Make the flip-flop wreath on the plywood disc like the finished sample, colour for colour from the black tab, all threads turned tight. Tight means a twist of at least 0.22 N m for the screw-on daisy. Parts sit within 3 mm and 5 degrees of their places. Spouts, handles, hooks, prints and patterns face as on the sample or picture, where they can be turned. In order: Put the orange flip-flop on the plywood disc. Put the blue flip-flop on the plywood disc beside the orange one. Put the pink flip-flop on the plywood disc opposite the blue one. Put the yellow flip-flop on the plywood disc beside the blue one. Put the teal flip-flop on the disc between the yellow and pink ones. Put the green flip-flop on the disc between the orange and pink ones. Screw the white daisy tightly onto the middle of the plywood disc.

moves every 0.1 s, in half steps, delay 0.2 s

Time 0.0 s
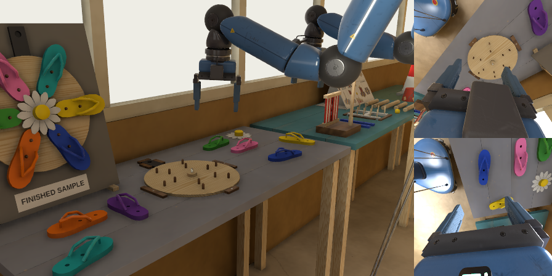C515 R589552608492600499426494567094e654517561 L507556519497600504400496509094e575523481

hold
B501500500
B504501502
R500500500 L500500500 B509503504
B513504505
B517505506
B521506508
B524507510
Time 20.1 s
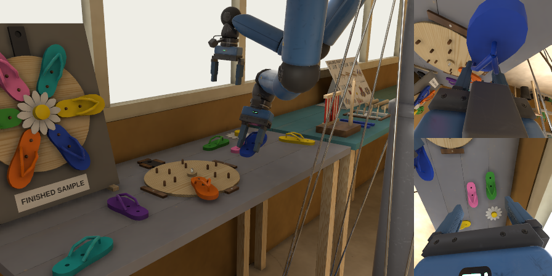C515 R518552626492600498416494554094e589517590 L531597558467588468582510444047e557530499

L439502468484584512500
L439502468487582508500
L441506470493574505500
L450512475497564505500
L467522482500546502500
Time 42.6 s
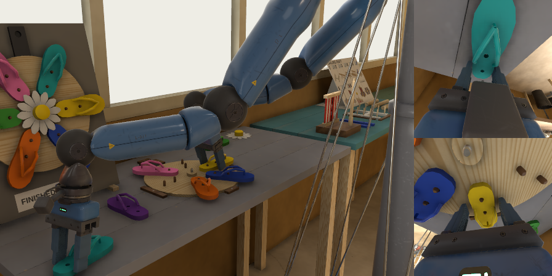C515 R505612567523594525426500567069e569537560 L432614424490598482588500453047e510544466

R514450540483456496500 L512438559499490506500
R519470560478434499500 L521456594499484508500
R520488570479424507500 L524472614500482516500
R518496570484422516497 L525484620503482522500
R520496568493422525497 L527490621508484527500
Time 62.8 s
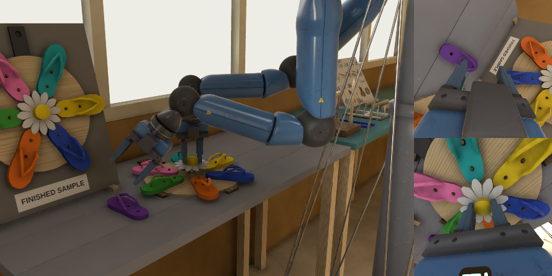C515 R488604548500600500598500520037e567535559 L448588486434575499426435517069e565560486

hold
R500498502
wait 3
R500504500
R500510500
R498510500
R498508500
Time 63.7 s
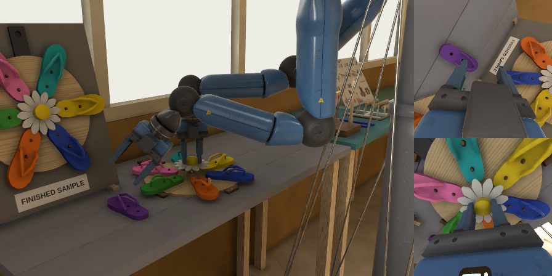C515 R488604549500600500598500520037e567535559 L448588486434575499426435517069e565560486

R500508500
R502510500
R502510500
R502514500
hold
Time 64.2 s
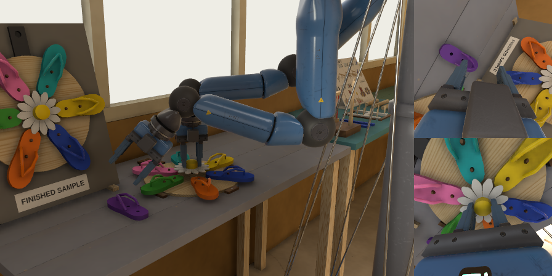C515 R488606549500600500598500520037e566534559 L448588486434575499426435517069e565560486

hold
hold
R502508500
R502502500
R502492500
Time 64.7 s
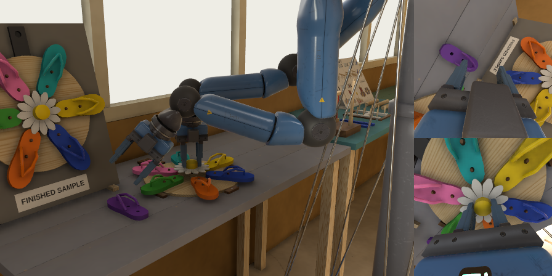C515 R488606549500600500598500520037e566534559 L449588486434575500426435517069e565560486

R502480500
R500480500
R500488500
hold
hold
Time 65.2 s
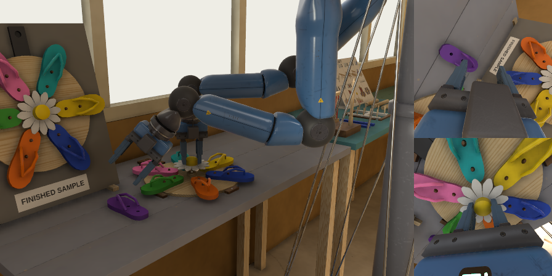C515 R488604549500600500598500520037e567535559 L448588486434575499426435517069e565560486

hold
R502506500
R502512498
R502512498
R500510500
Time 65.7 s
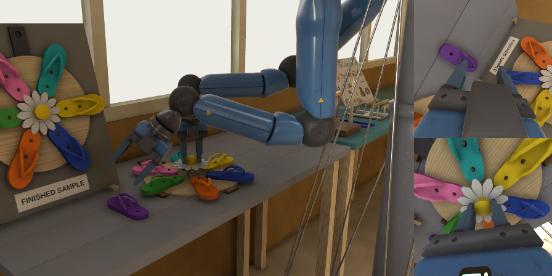C515 R488604549500600500598500520037e567535559 L448588486434575499426435517069e565560486

R500510500
R500508500
R500508500
R500510500
hold
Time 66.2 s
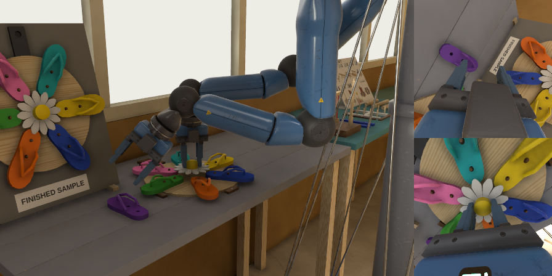C515 R488607548500600500598500520037e566534558 L448588486434575499426435517069e565560486

hold
hold
R500500500500544500500
R500500500500590500500
R500500500500606500500
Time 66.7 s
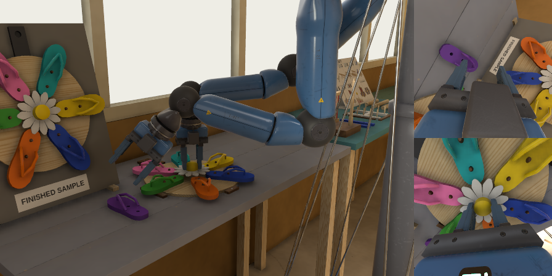C515 R488608548500600500599500515037e566534558 L448588486434575499426435517069e565560486

R500500500500608500500
R500500500500606502500
R502500500500606502500
R502500500500606500500
R502500500500606500500
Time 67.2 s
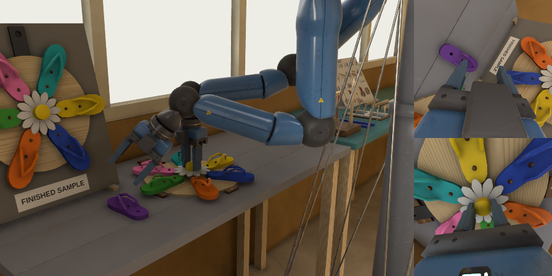C515 R488608548500600500565500424037e566534558 L448589486434575499426435517069e565560486

R502500500500608502500
R502500500500608500500
R502500500500606500500
R502500500500606500500
R502500500500606500500
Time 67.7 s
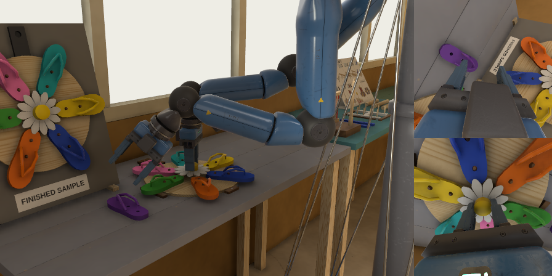C515 R488608548500600500468500405037e566534558 L448588486434575499426435517069e565560486

R500500500500606500500
R500500500500606500500
R500500500500606500500
R500500498500608500500
R500500498500608500500
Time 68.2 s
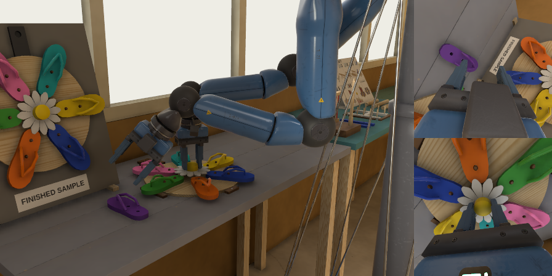C515 R488608549500600500402500478037e566534558 L448588486434575499426435517069e565560486

R500500498500606500500
R500500498500606502500
R500500500500606502500
R500500500500600500511
R500500500500562500500
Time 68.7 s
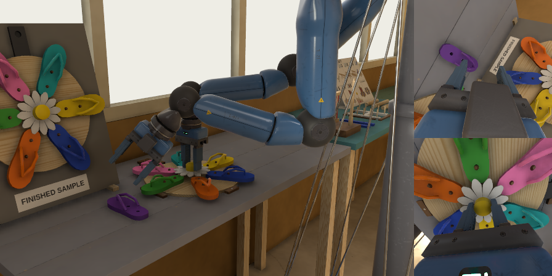C515 R488608548500600500431500572037e566534558 L448588486434575499426435517069e565560486

R500500500500520502500
hold
R500500500500492500500
R500498500500454500500
R500498500500414500500
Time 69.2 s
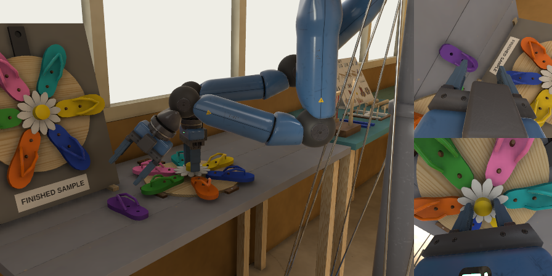C515 R488608548500600500462500592048e566534558 L448588486434575499426435517069e565560486

R500500500500398500500
R500500500500394500500
R500500500500392500500
R500500500500392500500
R500498500500394500500
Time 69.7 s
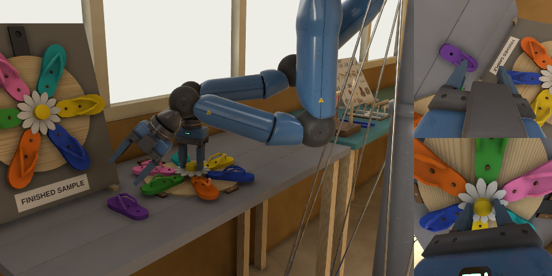C515 R488608548500600500405500532048e566534558 L448588486434575499426435517069e565560486

R500498500500394500500
R500500500500392500500
R500500500500394500500
R500500500502394500500
R502500500502394500500
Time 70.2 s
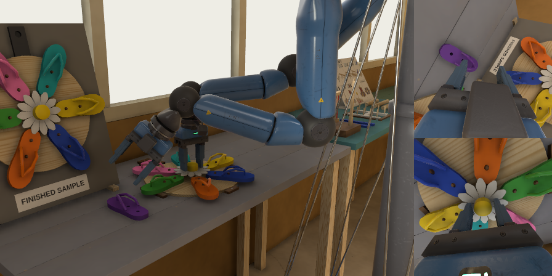C515 R488608548500600500424500435048e566534559 L448588486434575499426435517069e565560486

R502498500500394500500
R500498500500392500500
R500500500500392500500
R500500500500394500500
R500500500500394500500
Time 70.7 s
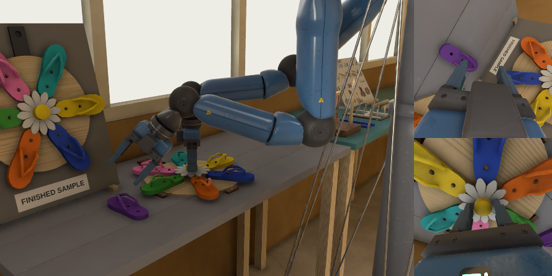C515 R488608548499600500516500401048e566534559 L448588486434575499426435517069e565560486

R500500500502394500500
R500498500502392500500
R500498500500392500500
R500500500500394500500
R502500500500394500500
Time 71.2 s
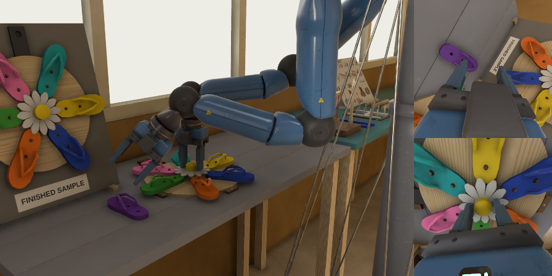C515 R488608548500600500593500464048e566534558 L448588486434575499426435517069e565560486

R500500500500394500500
R500500500500394500500
R500498500500392500500
R500500500500400500460
R500500500500438500460
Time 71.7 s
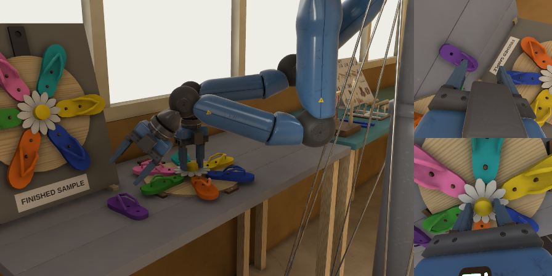C515 R488608548500600500579500561048e566534559 L448588486434575499426435517069e565560486

R500498500500480500460
hold
R502500500
R502500500500500500463
R502500500500508500500
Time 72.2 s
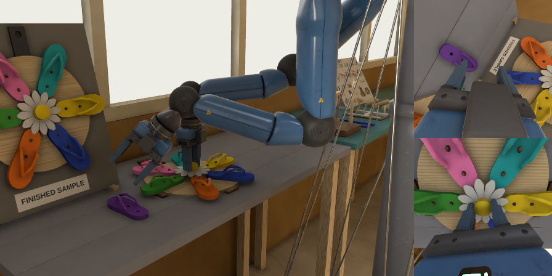C515 R488608548500600500551500586037e566534559 L448588486434575499426435517069e565560486

R502500500500546500500
R502500500500586500500
R502500500500604500500
R500500500500606500500
R500500500500606500500
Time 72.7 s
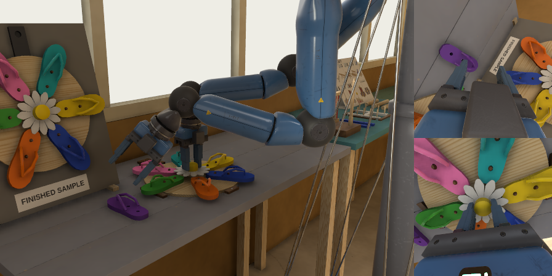C515 R488608548500600500583500555037e566534559 L448588486434575499426435517069e565560486

R500500500500606500500
R500500500500608500500
R500500500500608500500
R500500500500606500500
R500500500500606500500
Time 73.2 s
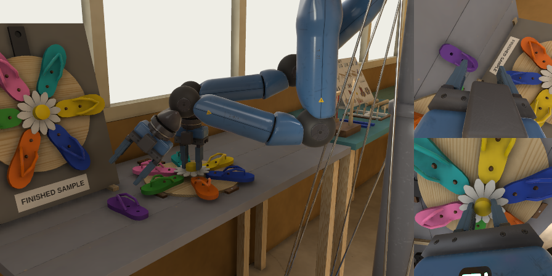C515 R488608548500600500590500456037e566534559 L448588486434575499426435517069e565560486

R500500500500606500500
R500500500500606500500
R500500500500608500500
R500500500500608500500
R500500500500606500500
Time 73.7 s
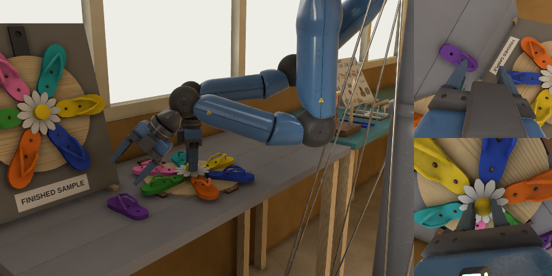C515 R488608548500600500509500400037e566534558 L448588486434575499426435517069e565560486

R500500500500606500500
R500500500500606500500
R500500500500606500500
R500500502500608500500
R500500502500608500500
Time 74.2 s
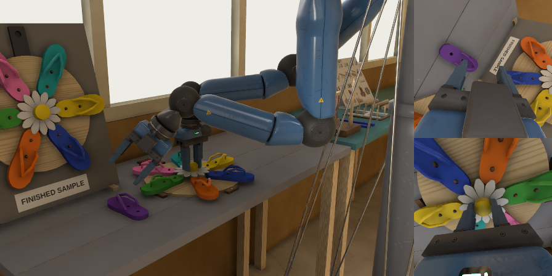C515 R488608548500600500419500441037e566534558 L448588486434575500426435517069e565560486

R500500502500606500500
R500500502500606500500
R500500502500606500500
R500500502500606500500
R500500502500604500500
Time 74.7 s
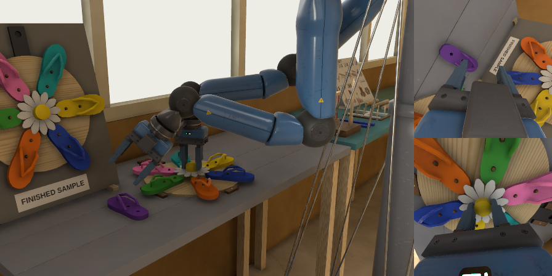C515 R488608548500600500408500539037e566534558 L448588486434575500426435517069e565560486

R500500502500596500512
R500500500500560500500
R502500500500524500500
hold
R500500500
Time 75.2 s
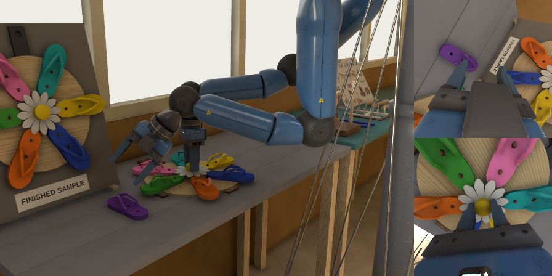C515 R488608548500600500462500592043e566533558 L448588486434575500426435517069e565560486

hold
hold
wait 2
R500500500500452500500
R500500500500402500500
R500498500500386500500
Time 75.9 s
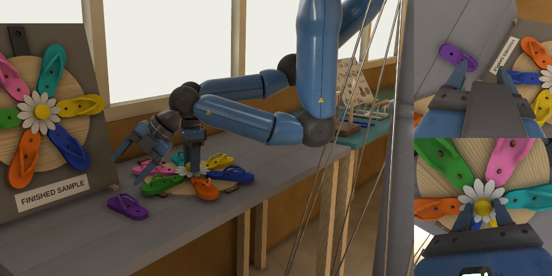C515 R488609548500600500463500593049e566534558 L448588486434575500426435517069e565560486

R500498500500386500500
R502500500500386500500
R502500500500384500500
R500500500500384500500
R500500500500386500500
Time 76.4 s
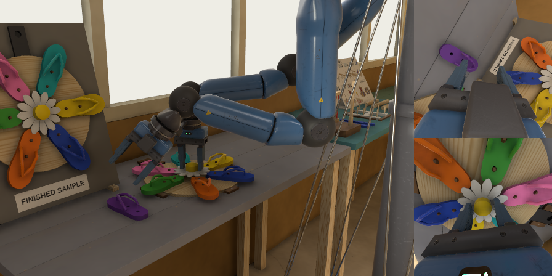C515 R488609548500600500401500515049e566534558 L448588486434575499426435517069e565560486

R500500500500386500500
R500500500500384500500
R500498500500384500500
R500498500500386500500
R500500500500386500500
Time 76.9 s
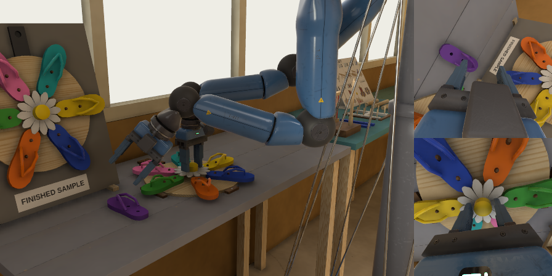C515 R488609548500600500443500418049e566534558 L448588486434575499426435517069e565560486

R500500502500384500500
R500500500500384500500
R502500500502386500500
R502498500502384500500
R500500500500384500500
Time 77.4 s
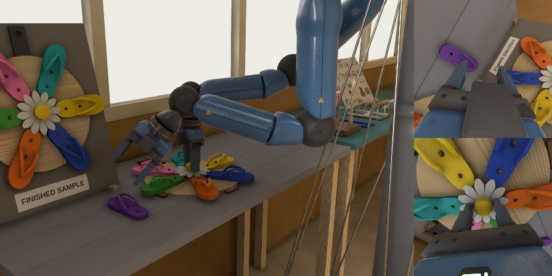C515 R488609548500600500548500412049e566534559 L448588486434575499426435517069e565560486

R500500500500386500500
R500498500500386500500
R500500500500386500500
R500500500500384500500
R500500500500384500500
